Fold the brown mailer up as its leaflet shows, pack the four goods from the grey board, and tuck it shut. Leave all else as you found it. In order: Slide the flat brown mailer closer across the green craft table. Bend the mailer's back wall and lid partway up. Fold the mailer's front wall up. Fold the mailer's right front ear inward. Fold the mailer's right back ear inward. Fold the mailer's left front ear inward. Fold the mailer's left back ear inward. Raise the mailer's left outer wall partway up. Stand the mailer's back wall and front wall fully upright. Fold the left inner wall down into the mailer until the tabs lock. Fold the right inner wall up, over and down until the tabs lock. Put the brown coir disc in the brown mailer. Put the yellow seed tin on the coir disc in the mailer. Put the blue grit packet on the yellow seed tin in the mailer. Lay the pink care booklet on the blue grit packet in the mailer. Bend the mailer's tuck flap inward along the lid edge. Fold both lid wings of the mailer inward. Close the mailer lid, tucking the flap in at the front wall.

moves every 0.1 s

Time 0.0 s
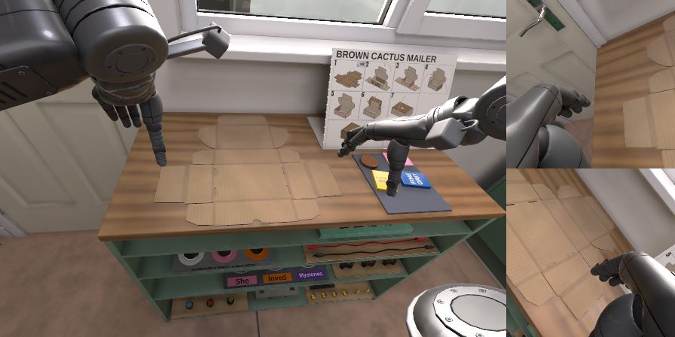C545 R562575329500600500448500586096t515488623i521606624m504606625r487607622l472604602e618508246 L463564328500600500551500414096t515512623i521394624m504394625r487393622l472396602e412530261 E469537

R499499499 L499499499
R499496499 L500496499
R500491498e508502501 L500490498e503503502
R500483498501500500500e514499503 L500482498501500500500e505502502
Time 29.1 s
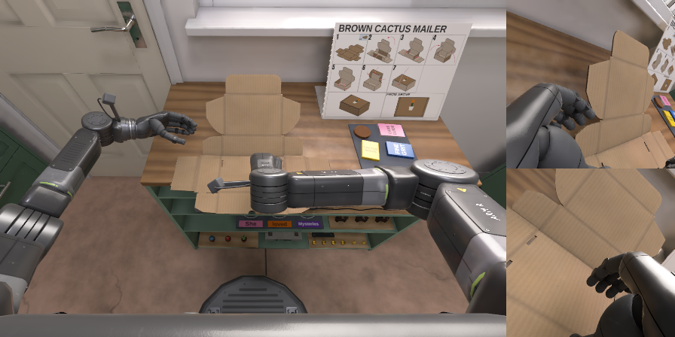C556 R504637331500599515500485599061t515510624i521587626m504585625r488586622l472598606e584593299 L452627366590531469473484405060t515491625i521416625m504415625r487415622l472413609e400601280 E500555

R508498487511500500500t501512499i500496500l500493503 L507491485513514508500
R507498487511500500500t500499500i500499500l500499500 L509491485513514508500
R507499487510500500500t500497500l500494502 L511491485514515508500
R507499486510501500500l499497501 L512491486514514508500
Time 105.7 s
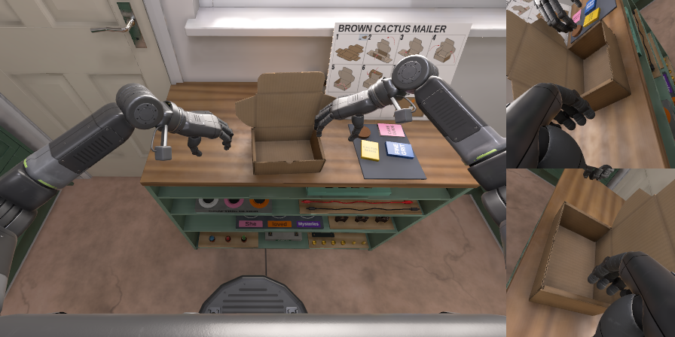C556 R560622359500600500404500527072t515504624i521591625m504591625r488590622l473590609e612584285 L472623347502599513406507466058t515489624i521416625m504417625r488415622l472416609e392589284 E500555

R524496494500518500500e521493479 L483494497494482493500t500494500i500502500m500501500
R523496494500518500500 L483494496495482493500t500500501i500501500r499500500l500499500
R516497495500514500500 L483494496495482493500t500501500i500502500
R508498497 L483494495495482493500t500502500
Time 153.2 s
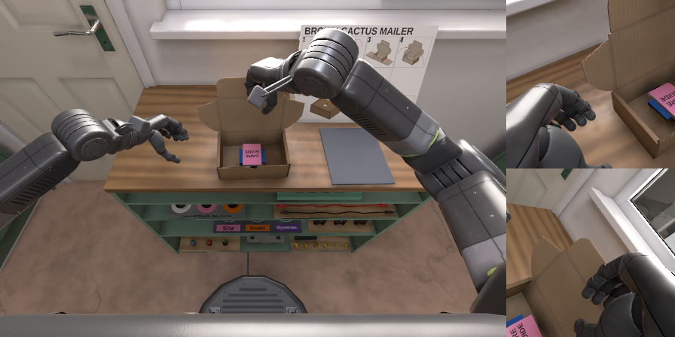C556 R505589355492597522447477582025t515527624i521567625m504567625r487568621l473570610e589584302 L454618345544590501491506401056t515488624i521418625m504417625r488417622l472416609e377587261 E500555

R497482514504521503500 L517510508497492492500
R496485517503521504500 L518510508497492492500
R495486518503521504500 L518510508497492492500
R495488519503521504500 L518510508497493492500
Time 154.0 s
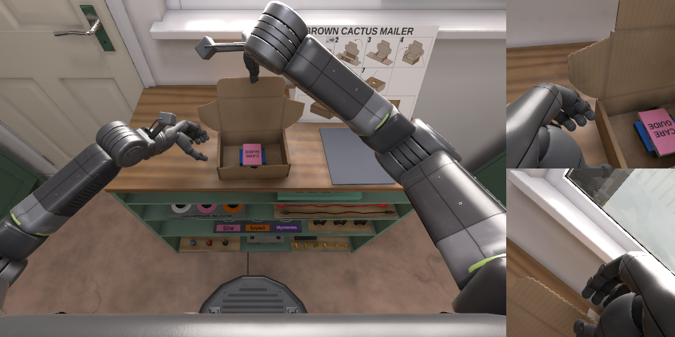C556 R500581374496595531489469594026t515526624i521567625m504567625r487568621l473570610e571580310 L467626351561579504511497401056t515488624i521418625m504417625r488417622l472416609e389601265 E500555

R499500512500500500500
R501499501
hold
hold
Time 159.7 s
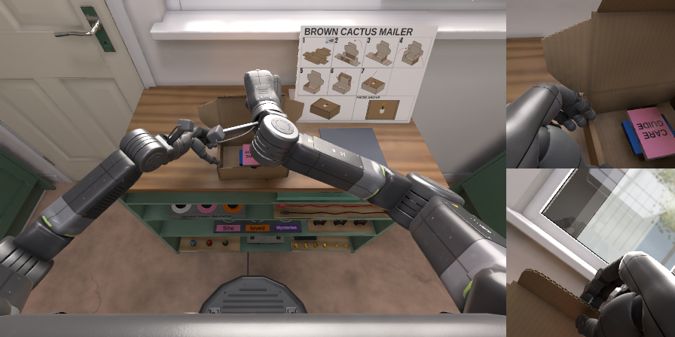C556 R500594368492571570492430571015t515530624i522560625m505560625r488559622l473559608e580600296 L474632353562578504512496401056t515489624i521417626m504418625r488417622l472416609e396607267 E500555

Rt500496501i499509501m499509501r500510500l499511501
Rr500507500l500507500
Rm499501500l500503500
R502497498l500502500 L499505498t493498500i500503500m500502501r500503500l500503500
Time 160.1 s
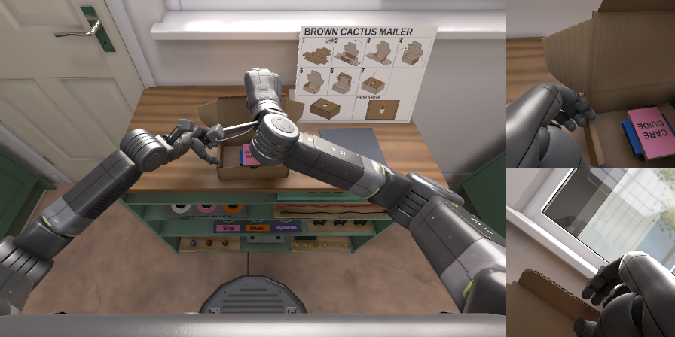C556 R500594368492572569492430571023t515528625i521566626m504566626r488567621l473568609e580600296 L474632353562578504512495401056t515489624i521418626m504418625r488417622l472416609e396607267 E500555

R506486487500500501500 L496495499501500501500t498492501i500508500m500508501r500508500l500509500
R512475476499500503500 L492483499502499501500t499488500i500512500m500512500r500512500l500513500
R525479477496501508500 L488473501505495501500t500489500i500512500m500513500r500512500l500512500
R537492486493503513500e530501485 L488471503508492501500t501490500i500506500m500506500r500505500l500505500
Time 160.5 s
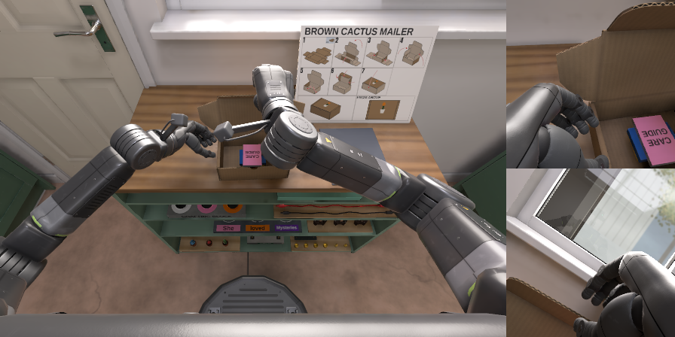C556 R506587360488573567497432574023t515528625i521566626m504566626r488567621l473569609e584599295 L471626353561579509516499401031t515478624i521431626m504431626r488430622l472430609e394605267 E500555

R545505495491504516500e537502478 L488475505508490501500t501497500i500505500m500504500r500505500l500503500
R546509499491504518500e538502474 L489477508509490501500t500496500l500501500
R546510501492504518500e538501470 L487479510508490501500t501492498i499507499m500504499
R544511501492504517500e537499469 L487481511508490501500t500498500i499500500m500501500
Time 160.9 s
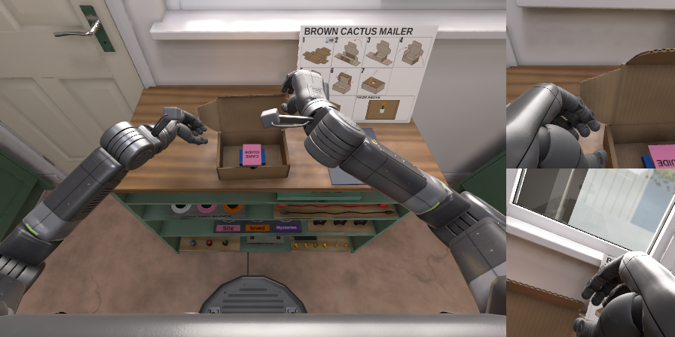C556 R522591360473576559516443580023t515528625i521566626m504566626r488567621l473569609e597600285 L466618357558578525529510405020t515470624i521436625m504435625r488433622l472431609e393606265 E500555

R543514506492504517500e534498470 L486481513508490501500i500499500
R540518511491504518500e529497472 L486482514508490501500m500499500
R536521518491504518500 L486483514508489500500
R531523523492504517500 L486482514509489500500t500501500
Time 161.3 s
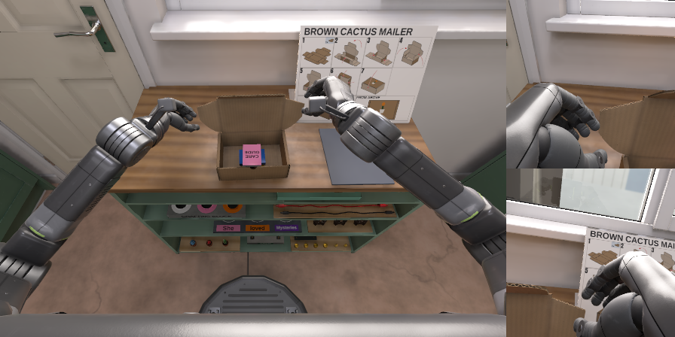C556 R536598365458575552531458585023t515528625i521566626m504566626r488567621l473569609e608599275 L460611363553574541541520411023t515472624i521434625m504434625r488434622l472431609e395608265 E500555

R528525526492504517500 L486483514509489500500
R526524525492504516500 L486484513508490501500e506503504
R517515516495502511500 L491490508e503501504
R508506507498501505500 L496495503
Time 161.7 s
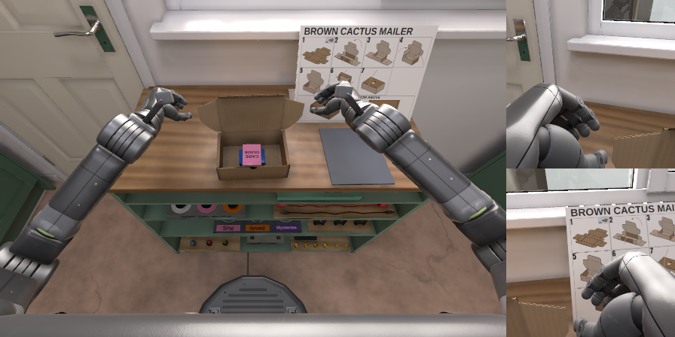C556 R544606372447570547541472587023t515528625i521566626m504566626r488567621l473569609e611599271 L455606367547571553550527418024t515473624i521434625m504434625r488434622l472431609e397609266 E500555

hold
L500499499501500500500
hold
R499499499
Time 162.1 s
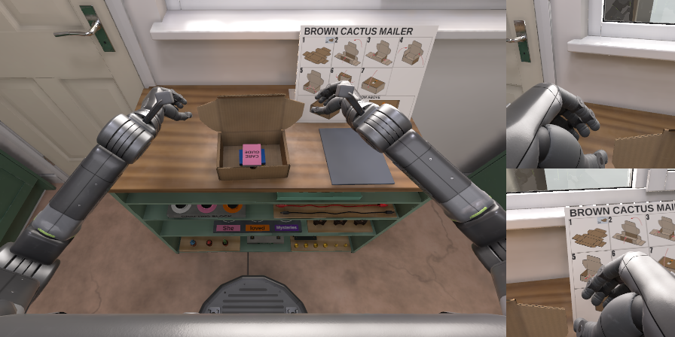C556 R544606373447570548541472587023t515528625i521566626m504566626r488567621l473569609e611599271 L455606368547571553550528418024t515473624i521434625m504434625r488434622l472431609e398609266 E500555

hold
hold
hold
R498500499 L499499500
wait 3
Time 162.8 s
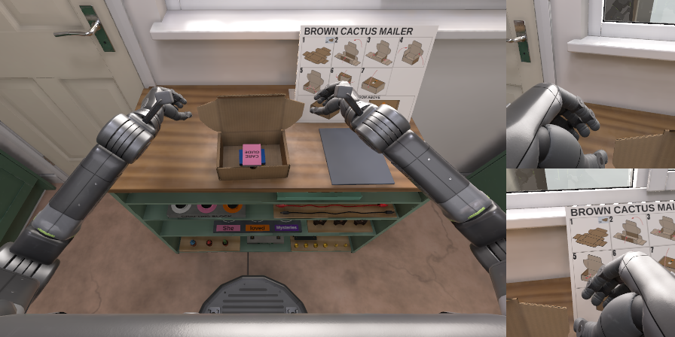C556 R544606372447570548541472587023t515528625i521566626m504566626r488567621l473569609e611600271 L455606368547571553550528418024t515473624i521434625m504434625r488434622l472431609e398609266 E500555

R493503502 L506504503
R486507505 L513508506
R481509506 L518510508
R482509506500501500500 L517509509499500499500
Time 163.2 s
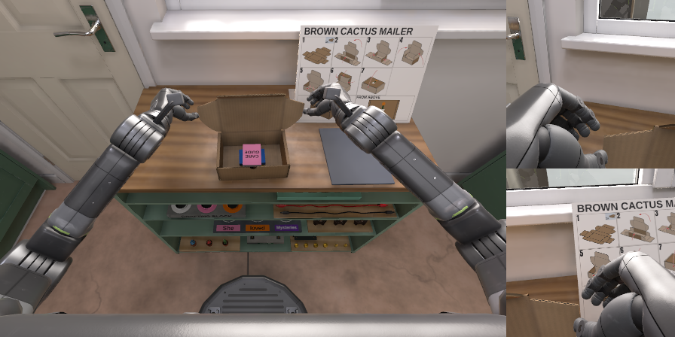C556 R539609374447570548541472587023t515528625i521566626m504566626r488567621l473569609e607602273 L460608370547571553550528418024t515473624i521434625m504434625r488434622l472431609e402611267 E500555

R484508505 L515508507
R485507504 L514508506
R487506504e490503507 L512507505
R488505503 L511505505
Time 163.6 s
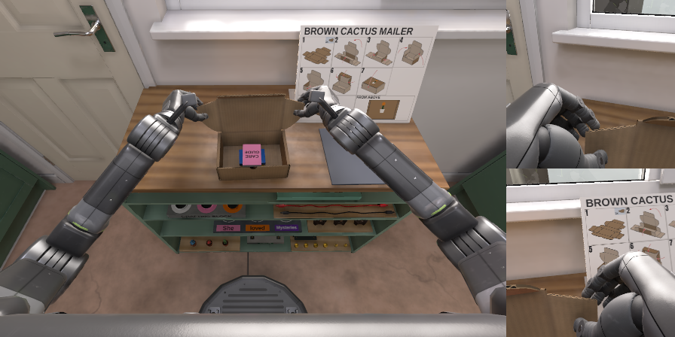C556 R533612376448570548542472586023t515528625i521566626m504566626r488567621l473569609e601605276 L465612373548571552550527418024t515473624i521434625m504434625r488434622l472431609e407614270 E500555

R493503502499501500500 L507503503
R497501500
hold
Rt500504500i500496500m500497500r500498500l500497500 Lt500497500i500503500m500503500r500503500l500503500
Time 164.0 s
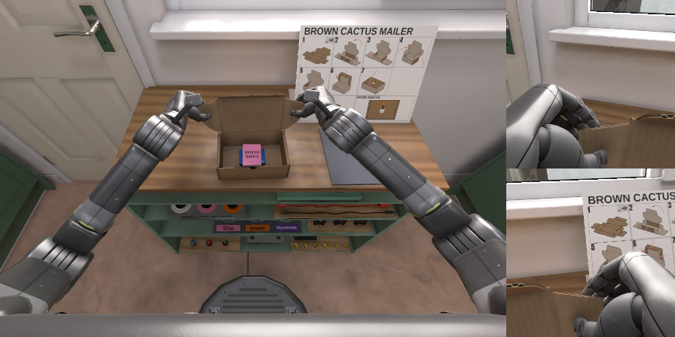C556 R532613377448571548543473586023t515528625i521566626m504566626r488567621l473569609e600606277 L466613374548571552550527418024t515473624i521434625m504434625r488434622l472431609e409614271 E500555

Rt500506500i500494500m500495500r500496500l500495500 Lt500495500i500505500m500505500r500506500l500505500
Rt500506500i500494500m500494500r500496500l500495500 L500499499t500495500i500505500m500505500l500505500
Rt500506500i500494500m500494500r500496500l500495500 Lt500495500i500506500m500505500r500506500l500505500
Rt500505500i500494500m500494500r500496500l500495500 Lt500495500i500506500m500505500r500506500l500505500
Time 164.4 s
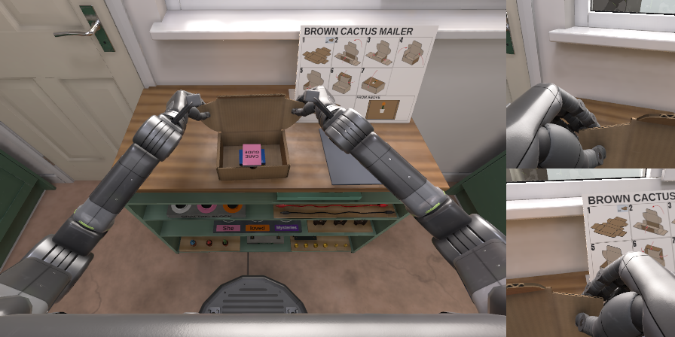C556 R532612377448571548543473586009t515535625i521558626m504559626r488562621l473562609e600606277 L466613374548571552550527418011t515467625i521441626m504440625r488441622l472438609e409614271 E500555

Rt500500499i500494500m500494500r500496500l500495500 Lt500495500i500506500m500505500r500506500l500505500
Ri500493499m500494499r500495500l500495500 Lt500495500i500506500m500505500r500506500l500505500
Rt500506498i500497499m500499499r500492500l500492500 Lt500500499i500506500m500505500r500501499l500505500
Rt501514497i500497498r500491500 Li500502500m500505500l500505500
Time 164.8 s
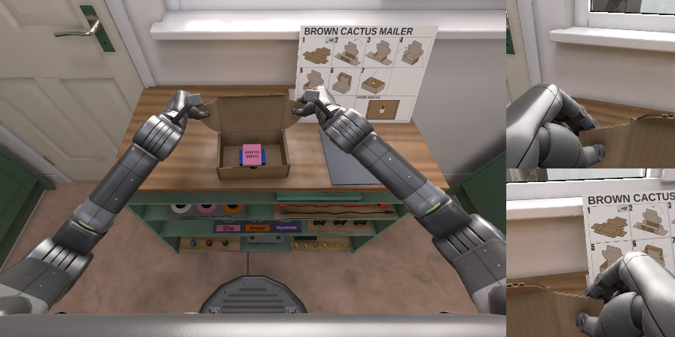C556 R532612377448571548543473586004t515535624i521553625m504555625r487556622l472554609e600606277 L466612374548571552550527418005t515466625i522445627m504446626r488445622l472444609e409614271 E500555

Rt502519494i500496498m500500499r500494499 Lt500492498i499504498m500501499r500502499l500506500
Rt502518494i500495498m500497498r501496498 Lt501485497i499507497m500500499r500501500l500505500
Rm500496498r501494498 Lt502478493i499507496m500501498
R499499499t501515495i499494498r501495498 L500500499500499500500t503478492i499508496r500502499
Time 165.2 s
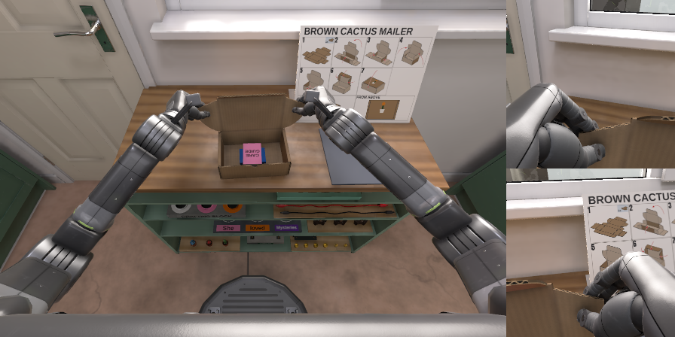C556 R532613377448571548542473587000t515539624i521553625m504555625r487555623l473552609e600606277 L467613373548571552550526418001t515464625i521449626m504447624r488446622l472449609e409614271 E500555

R499498496499505503500 L500499497499495498500t502481493
R499498492497509505500r501495498 L501498493498490495500t501488496i500503498e513507498
R498498489496513507500 L503498490497487493500t501487496i500504498
R497498489495513506500 L505498489496487493500t502486495i500505498m500504498
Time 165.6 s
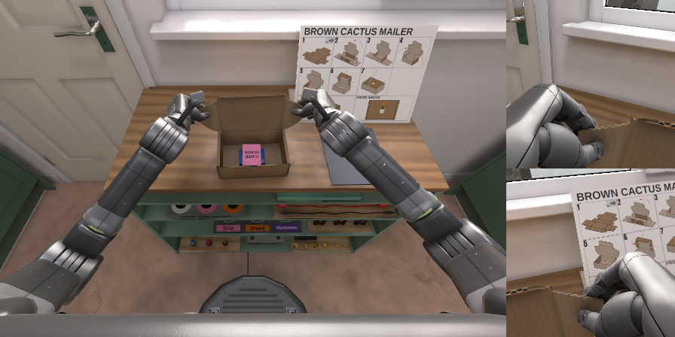C556 R532612374449570551554479582000t515538624i521552625m504555625r487556622l473552609e597609276 L467613371545570556561521424000t514463624i521448625m504446625r487444622l472450609e413617270 E500555

R494498489495513507500i500495498 L507498490496487493500t502484495i500506498
R492498490496513507500 L509498491497487492500
R489499491496513508500 L511498492497488492500
R488498493496512508500t503514495i499493497r501495498l500499500 L512497493497488491500t502486495m501505498r501505498
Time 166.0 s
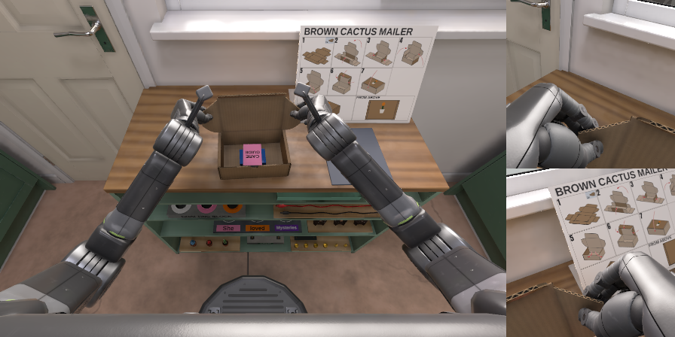C556 R530612371452568555568489572000t515540624i521554625m504554624r487553622l473552609e589613276 L469612368542568559575511434000t514460624i521447625m504446624r487445621l472450609e422620270 E500555

R487498494496512509500 L513497495497488491500e527505505
R486498495496512508500i499490496 L514498496497488491500i499509497e522501509
R485499495496512508500 L515498497497488492500t502487495r500501500e515498513
R484499496497511508500 L515498498498489492500e512495515
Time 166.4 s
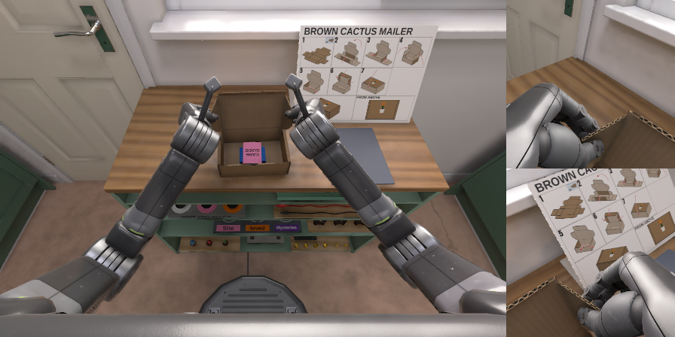C556 R526611370455566560580500560000t516541624i520556626m504553624r488550620l473551609e579617277 L473612367539566564585500448000t515460624i521446626m504448624r488448620l472450609e430621272 E500555

R482500498498507506500t501512495i500490496m500499500r500501500 L517499501499493494500e507493516
R481500499499503503500 L518499501500497496500m500502499e502492515
R484501494502500501500 L515501495501500499500e498496506
R488503487504498501500t498510496m501497499 L512503488503502499500t498489496i499513495e496502494
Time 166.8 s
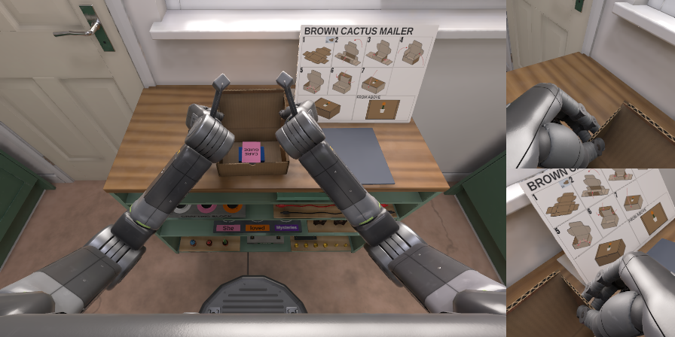C556 R522612369457565563584503554001t518542623i521560627m504556625r488551620l473551609e572618278 L477612367537565567589497454001t518459624i521440628m504445625r488448621l472450609e431619277 E500555

R491505482505498502500 L509505483504502499500
R493506481505497501500 L508506482505503499500
R494508482504497501500e509507484 L508508483505503500500
R494510484504497501500t497509497m500494498e510506484 L507510484504503500500
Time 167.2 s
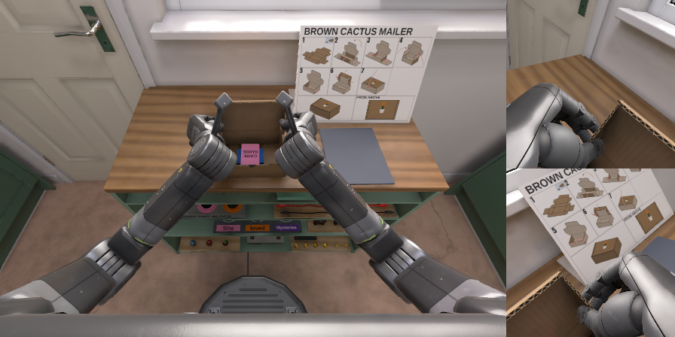C556 R522614363457560567584500554001t517542623i521560627m504557626r488551620l473551609e574621272 L478614361537560571589501454003t516459624i521439628m504444626r488448621l472450609e429622271 E500555

R495511484504497501500 L506511484504503499500
R495513485504497501500 L505513485504503499500t499491497m500507497
R496514486504497501500 L504514486504503499500
R498515487503497500500 L504514487503503500500
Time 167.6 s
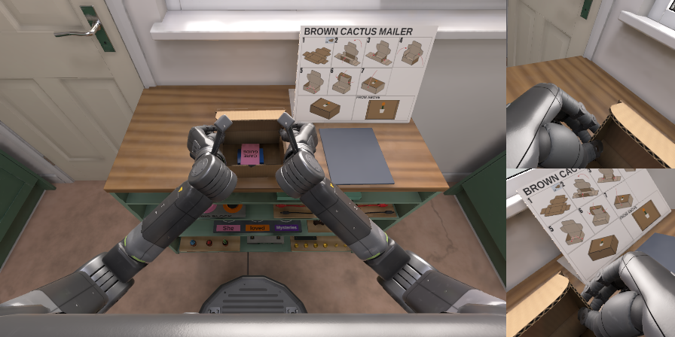C556 R522618358456555571584497554002t516541624i522560627m504555626r488551620l473551609e578623265 L478618356537555575589503454003t515460624i521439628m504445625r488448621l472450609e426624265 E500555

R499516488503497500500 L503515487503503500500
R500516489503498500500 L502515488503503500500e489502486
R502514492502498500500 L499512491502503500500
R504510495501497499500 L496509495501503501500
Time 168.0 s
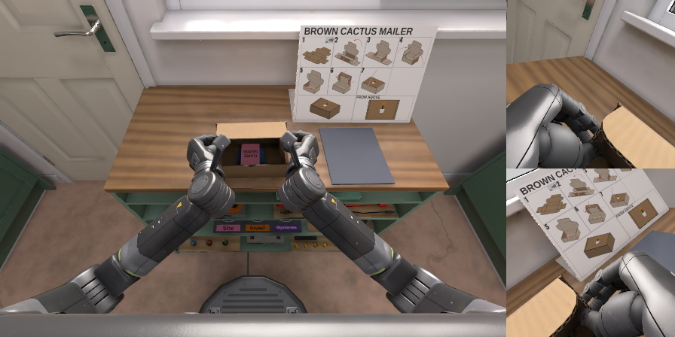C556 R524622355456552573583494555001t515540624i522558626m504554625r488551620l473551609e581625259 L477622352538552576588506453002t514461624i521441627m504446625r488448621l472450609e423625259 E500555

Ri498485495 Li499517493
L500502499i499518493
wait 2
L501501500t502488496i499515494m501503498
R500502500t500507498i500493498m500499499 Lt501490497i499513496m501502499
Rt499500500i501500500m500499500 Lt501491497i499512496r500499500
Rt500499500i500501500m500501500r500501500l500501500 Lt500492497
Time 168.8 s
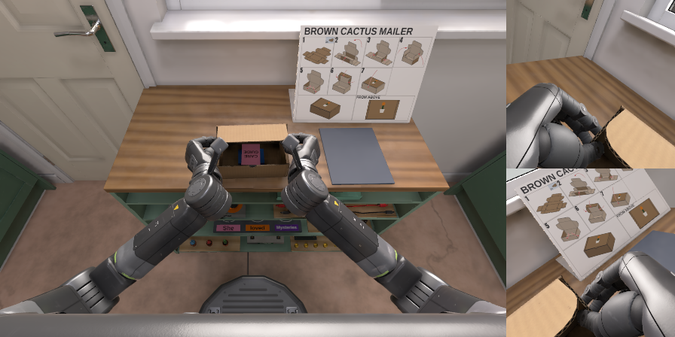C556 R524623354455552572583494556002t515538625i521557626m504553625r488551620l473551609e582624258 L476623352538552576587506452001t515462624i522443627m505447624r488448621l472450609e421625258 E500555

R500502500t500499500i499501500m500502500r500502500l500502500 Lt500492498i498511496m500501499
Rt500498500i499502500m500503500r500503500l500503500 Lt500492498r500499501
Rt500497499i500502499m500504500r500504500l500504500 Lt500493498
Rt500492500i500508499m500509501r500510501l500509500 Lt501493498
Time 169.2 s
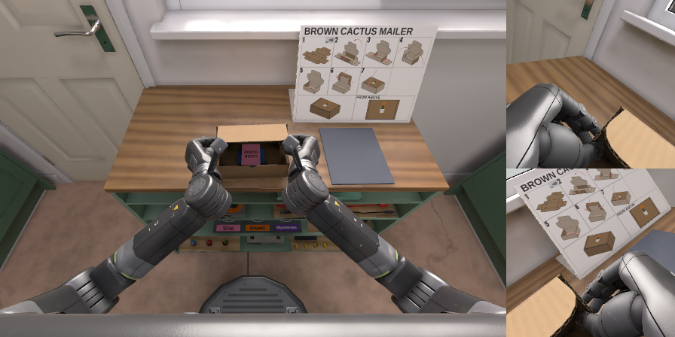C556 R524623354454553572582494557007t515536624i520560626m504556625r488554620l473554609e583624257 L476623352538552576587506452002t515462625i521444627m505448624r488447621l472450609e421625258 E500555

Ri501506499m500508500r500510501l500512500
Rt500496500i501503500l499509500 Lr500501500
Rm500502500l500506500
R507495496500499499500t500496500i500503500m500504500r499505500l500506500
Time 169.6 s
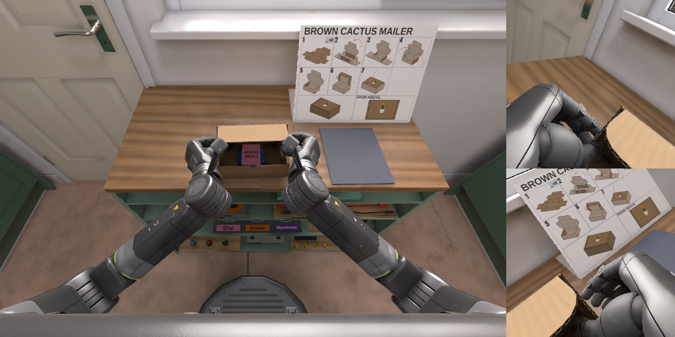C556 R524623354454553572582494557020t515530624i521565626m504564625r488564621l473566609e583624257 L476623352538552576587506452002t515462625i521444627m505448624r488447622l472450609e421625258 E500555

R520487487500497498500t500490500i500509500m500510500r499510500l500511500e526491494 Lm499500500
R528481483499493495500t500485500i500514500m500514500r500512500l500514500e540483494
R526481488497489491500t500483500i500516500m500517500r500514500l500515500
R518481496496486488500t500482500i500517500m500517500r500516500l500516499
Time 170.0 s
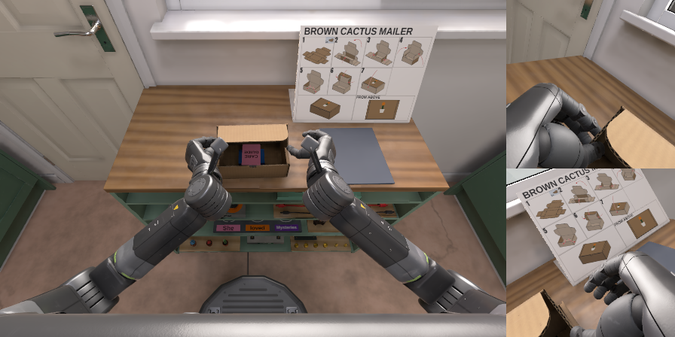C556 R532618349452557567577490563048t515515624i521579626m504579625r488577621l473581609e595619256 L476623352538552576587506451002t515463625i521444627m504448624r488447621l472450609e421625258 E500555

R513481502496484487500t500488500r500514500
R507479504496484487500
R501479505496484487500
R494478506496483486500
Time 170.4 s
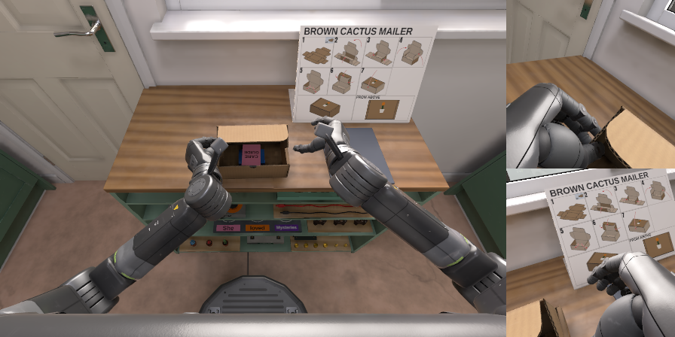C556 R535611349451568554560482578072t515503624i521590626m504590625r488591622l473592608e606609262 L476623352539553576587506451001t515463625i521444627m504448624r488447621l472450609e421625258 E500555

R488480506496483486500e509475530
R485482506495484487500e504477531
R483483506495484487500e500479531
R482484506496484487500e496481530
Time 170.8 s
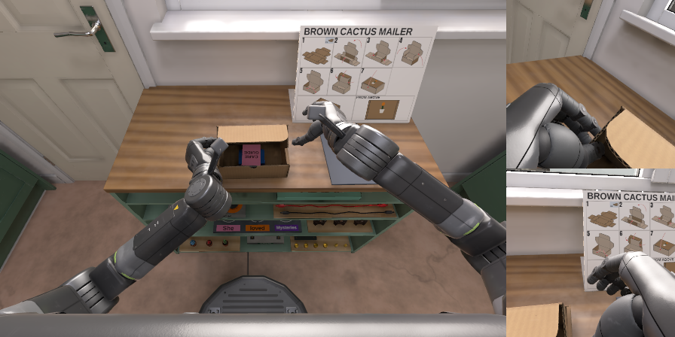C556 R531605351454580539537478590072t515503624i521590626m504590625r488591621l473592608e608601274 L476623352539553576587506451001t515463625i521444627m504448624r488447621l472450609e421625258 E500555

R481485506496484487500
R480487505496484487500
R479489505496484487500
R477492504496484487500
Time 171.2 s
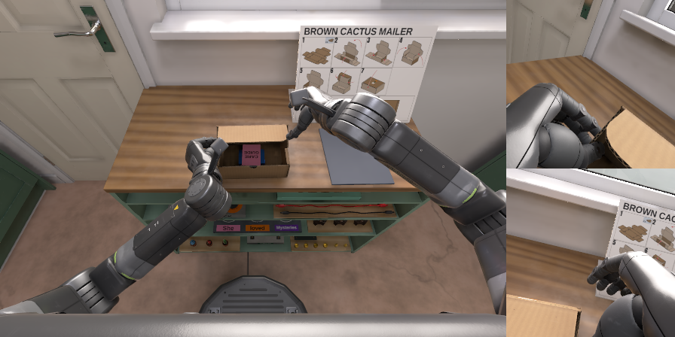C556 R524600352462589525514479597072t515503624i521590626m504590625r488591621l473592608e605594285 L476623352539553576587506451001t515463625i521444626m504448624r488447621l472450609e421625258 E500555

R476494504496484487500
R476496504496484487500
R476497504496484487500
R476498504496484487500
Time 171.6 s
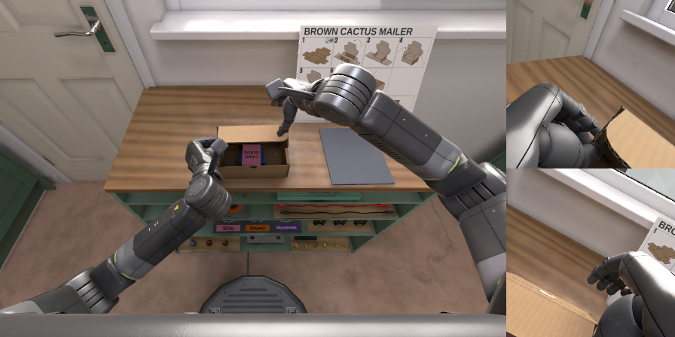C556 R515599354474596513489484598072t515503624i521590626m504590625r488591621l473592608e598588295 L476623352539553576587506451001t515463625i521444626m504448624r488447621l472450609e421625258 E500555

R476498503496484487500
R476498503496484487500
R476499503496484487500
R476502503496485488500
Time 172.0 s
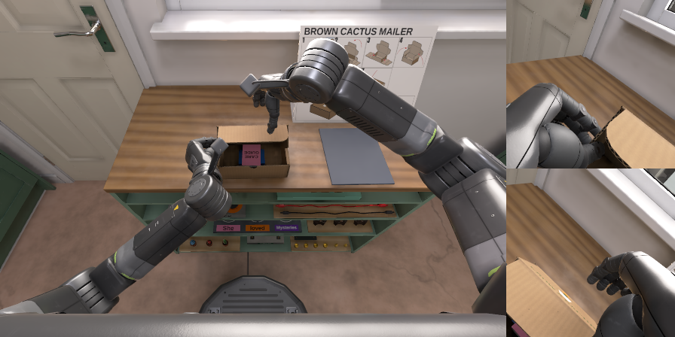C556 R507599355489599504467493594072t515503624i521590626m504590625r488591621l473592608e588582303 L476623352539553576587506451001t515463625i521444626m504448624r488447621l472450609e421625258 E500555

R477505502497487489500
R481511501498490492500
R487517501
R494517500
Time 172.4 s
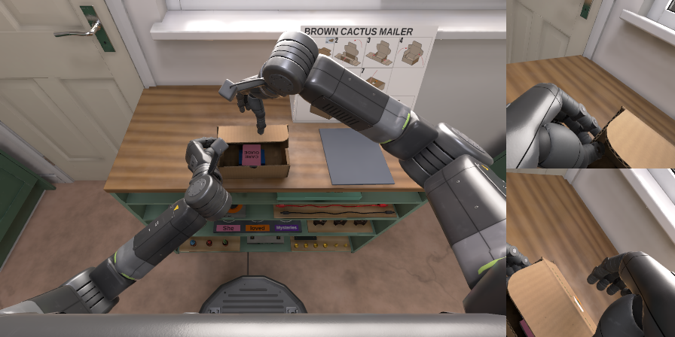C556 R500603355501600500453501588072t515503624i521590626m504590625r488591621l473592608e581580307 L476623352539553576587506451001t516463625i521444626m504448624r488447621l472450609e421625258 E500555

R499510500 Lt499493498m500499501r500501500
hold
hold
hold
Rt499501500
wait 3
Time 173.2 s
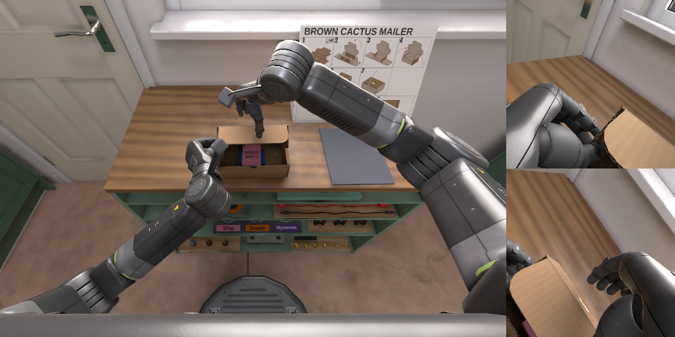C556 R499605355500600500453501589072t515503624i521590626m504590625r488591621l473592608e581582307 L476623352539553576587506451002t515463625i521444626m504447624r488448621l472450609e421625258 E500555

R502504498500501500500e504499499 Lt500483493i499516493m501503498r500502499
R502508497 Lt503468485i498523489m501507496r500504498
R502507497 Lt505459476i497528485m501509495r501505498
Lt503468485i497522490m500506497r500502499
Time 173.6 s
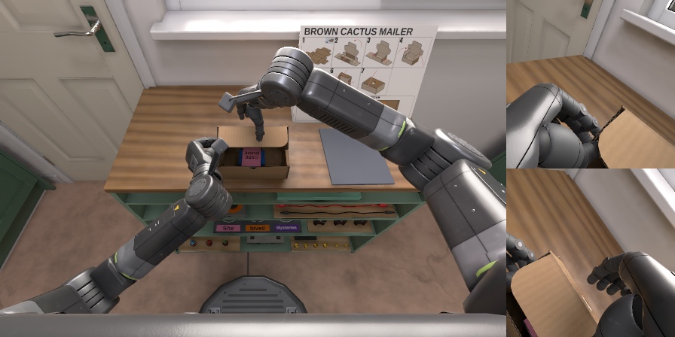C556 R500608354500600499454501589072t515503624i521590626m504590625r488591621l473592608e581582306 L476624352538553576587506452000t516460624i522445626m505448623r488453620l472450609e421625257 E500555

Lt500490496i499508497m500502499r500499501
Lt499502500i499499500m500499500r499496501l500499500
Lt499503500i499499500r500496501l500498500
Rt499500500 Lt499503500i500498500m500497500r500496500l500497500
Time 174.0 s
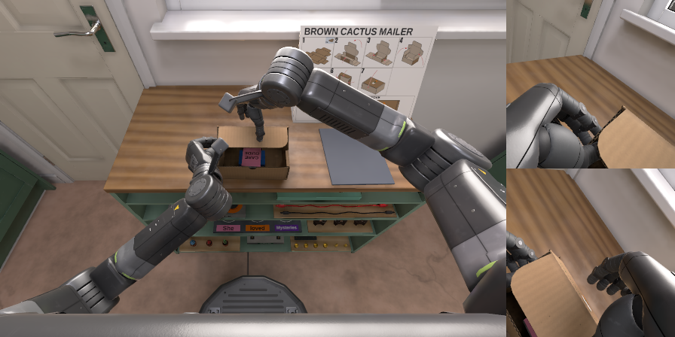C556 R500608354500600499454501589072t515503624i521590626m504590625r488591621l473592608e582582306 L476624352538553576587506451003t516464624i522443626m504448623r488449621l472448609e421625257 E500555

Lt500503500i500498500m500497500r500496500l500497500
Lt500505500i500493499m500494500r500492501l500494500
Lt500506500i499492499m500491501r500490501l500490500
Li499495499r500491501
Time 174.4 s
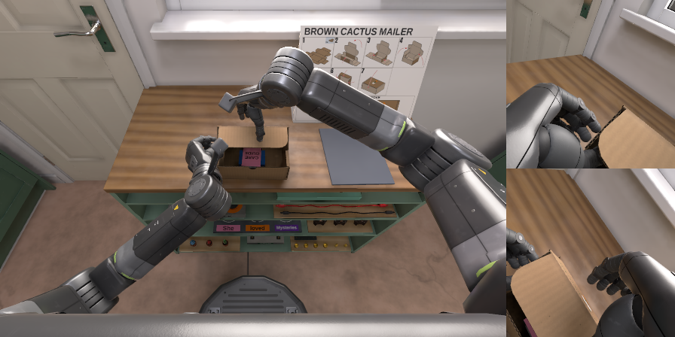C556 R500608354500600499454501589072t515503624i521590626m504590625r488591621l473592608e582582306 L476624352539553576587506451016t516469624i521436625m504439624r488439621l473440609e421625257 E500555

Lt499502500m500495501r500494500l500492500
L499498498t499502500i500499500m500496501r500496500l500493500
L490493492499503501500t500507500i500493500m500492501r500492500l500490500
L480488485498506503500t500513500i500488500m500487500r500488500l500487500
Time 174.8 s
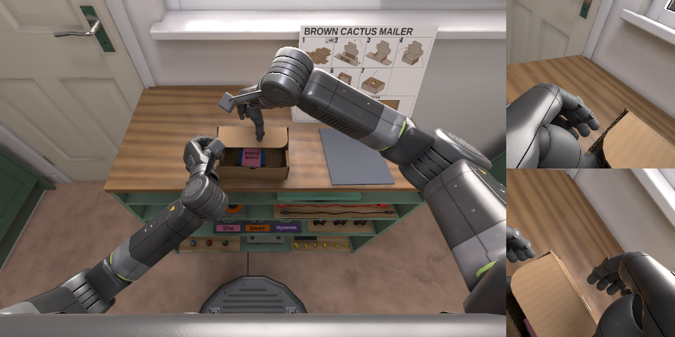C556 R500608354500600499454501589072t515503624i521590626m504590625r488591621l473592608e581582306 L474622350540554574586506449028t515474624i521431625m504432625r488431622l473429609e419624257 E500555

L477487487496511505500t500517500i500484500m500484500r500487500l500487500
L480489493494514507500t500519500i500483500m500483500r500485500l500483499e458480502
Rt499500500 L484492499493517508500t500517500i500484500m500484500r500483500l500485498e458475509
L485493502493517508500l500490498e459472510
